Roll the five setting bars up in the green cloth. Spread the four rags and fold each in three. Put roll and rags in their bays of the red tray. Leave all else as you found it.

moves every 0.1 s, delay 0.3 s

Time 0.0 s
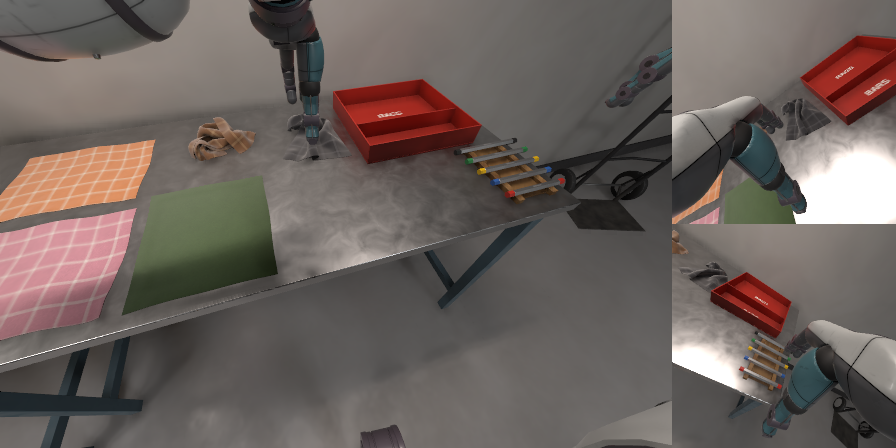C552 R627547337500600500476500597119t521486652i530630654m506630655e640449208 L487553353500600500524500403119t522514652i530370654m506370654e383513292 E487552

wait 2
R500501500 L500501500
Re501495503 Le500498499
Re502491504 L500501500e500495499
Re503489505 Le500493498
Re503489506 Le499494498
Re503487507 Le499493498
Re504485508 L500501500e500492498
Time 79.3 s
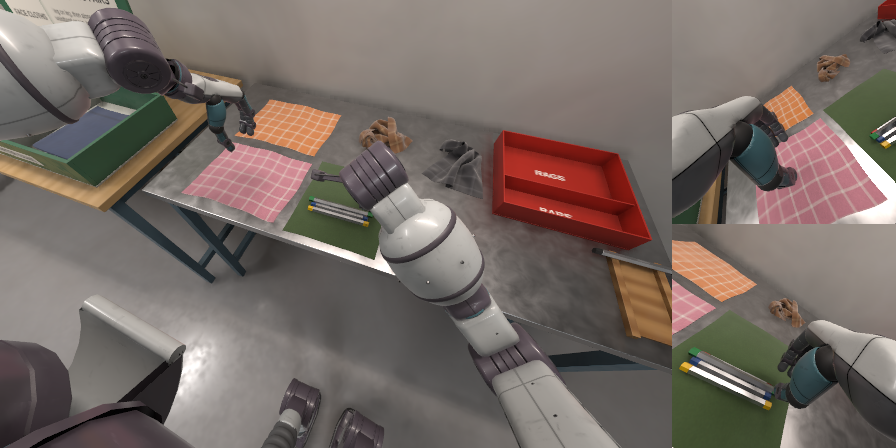C557 R523624347502600506534494594021t522537653i530579654m506579655e586632253 L438599378500600500460500408050t521477653i530407655m506407654e336537284 E524557

R553497487e535493469
R554498487e535492467
R555498487
R554499487
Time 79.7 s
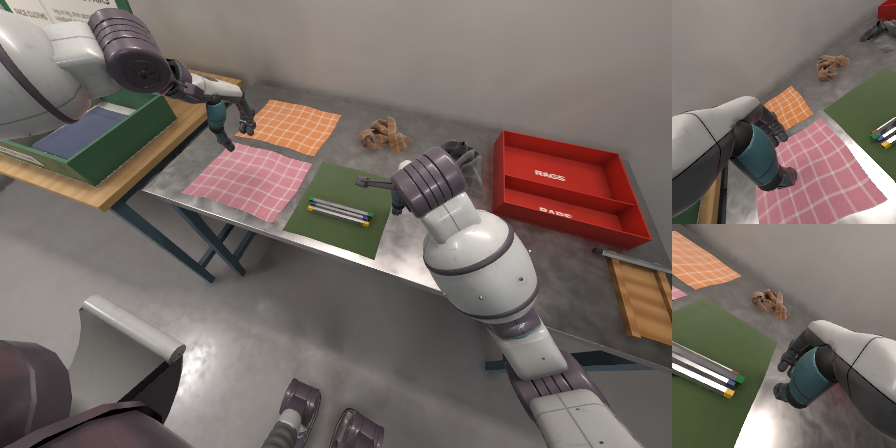C557 R540623343501600506534494594021t522537653i530579654m506579655e600631242 L438599378500600500460500408050t521477653i530407655m506407654e336537284 E524557

R554498487
R553499487
R552499488e529483466
R550499489499500499500
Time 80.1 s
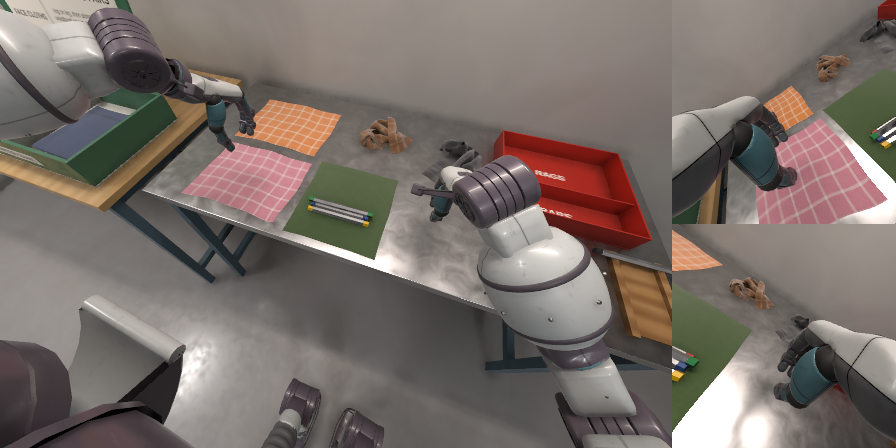C557 R563622338501600505534494594021t522537653i530579654m506579655e615627228 L438598378500600500460500408050t521477653i530407655m506407654e336537284 E524557

R548499489
R545500490500500500500
R543500490
R543500490501500500500
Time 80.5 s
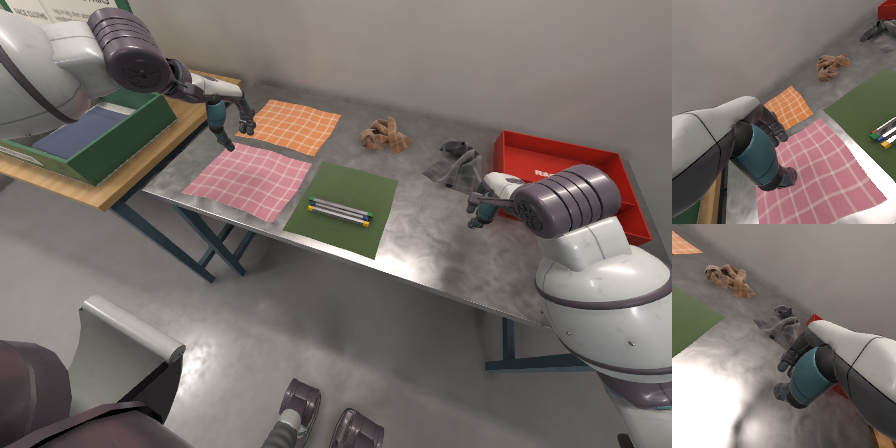C557 R588621332502600505534495594021t522537653i530579654m506579655e626621214 L438598378500600500460500408050t521477653i530407655m506407654e335537284 E524557

R545501490502500499500
R546502489502500499500
R547501489503500499500
R549501489504500499500
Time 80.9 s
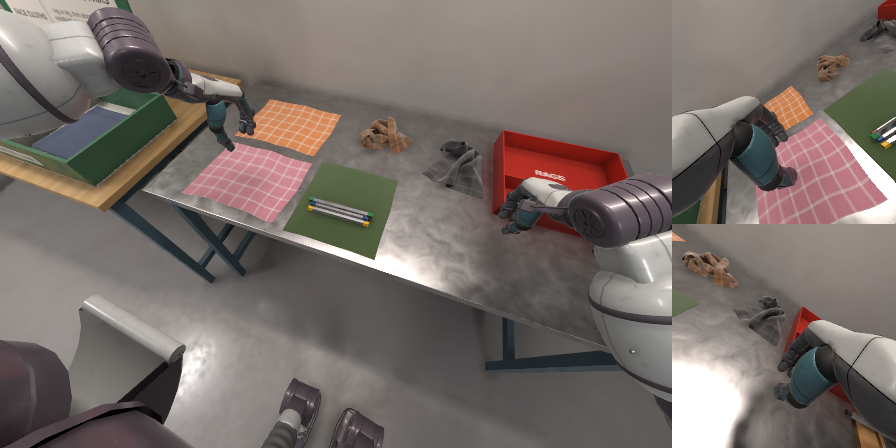C557 R604621329502600505534495594021t522537653i530579654m506579655e634614201 L438598378500600500460500408050t521477653i530407655m506407654e336537284 E524557

R549502489504500498500e511480466
R549503489504501498500e510480467
R549503489505501498500
R549504489505500498500
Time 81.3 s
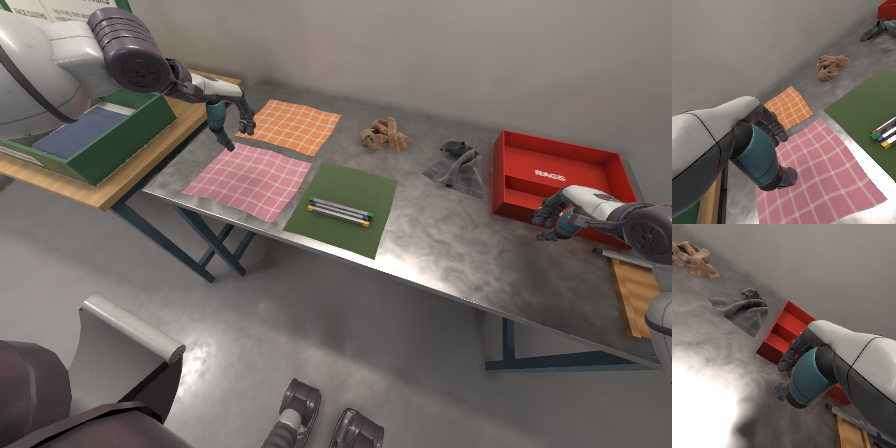C557 R626621324503600509533490594021t522537653i530579654m506579655e639608187 L438598378500600500460500408050t521477653i530407655m506407654e336537284 E524557

R549503489505500498500
R547504489506500498500
R545504489506500498500
R544505490505501498500
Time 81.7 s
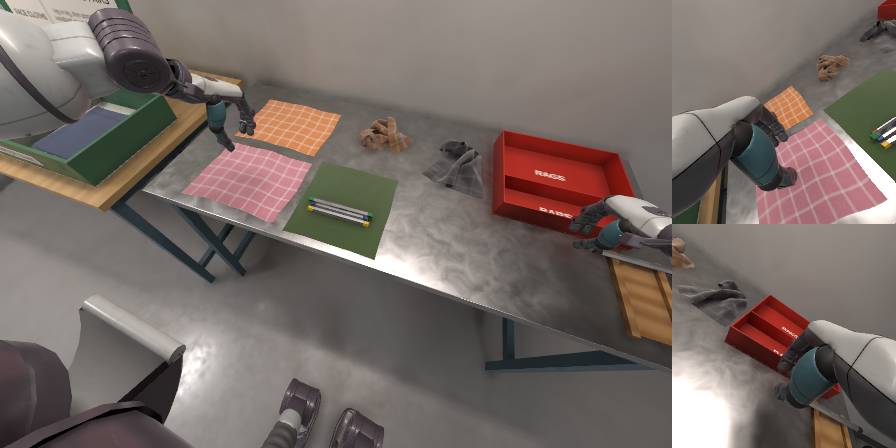C557 R647623320506599516534483593021t522537653i530579654m506579655e643600175 L438599378500600500460500408050t521477653i530407655m506407654e336537284 E524557

R542504491505501498500
R539505492505500498500
R535505492504500498500
R532505493504500498500
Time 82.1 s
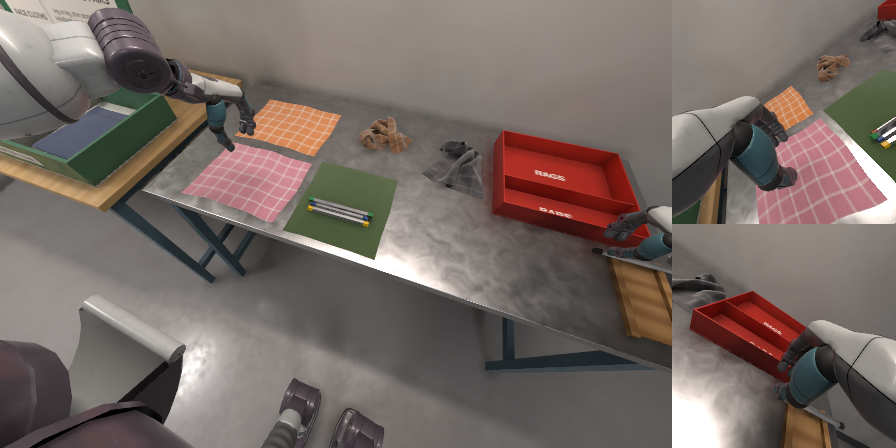C557 R667624316508597523533476591021t522537653i530579654m506579655e644594166 L438598378500600500460500408050t521477653i530407655m506407654e336537284 E524557

R528506494503500498500
R525506495503501499500
R520505496502501499500
R516506497
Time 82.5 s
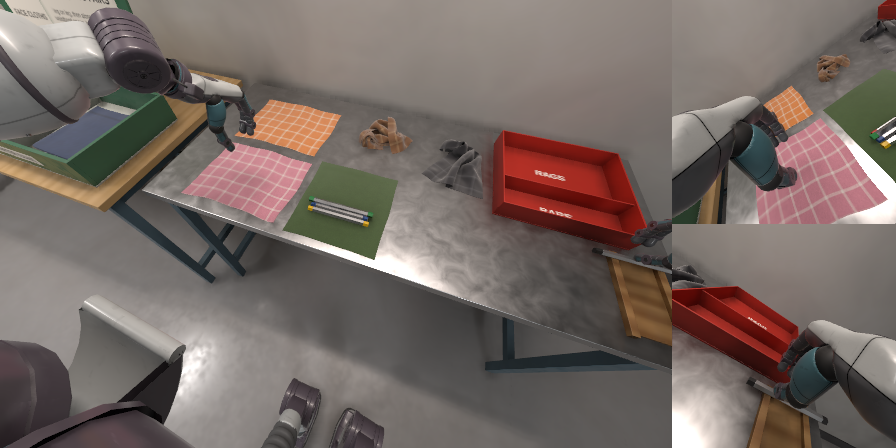C557 R682626313510595529533469589021t522537653i530579654m506579655e645591162 L438598378500600500460500408050t521477653i530407655m506407654e336537284 E524557

R512508498
R509510499
R506511499
R504510500
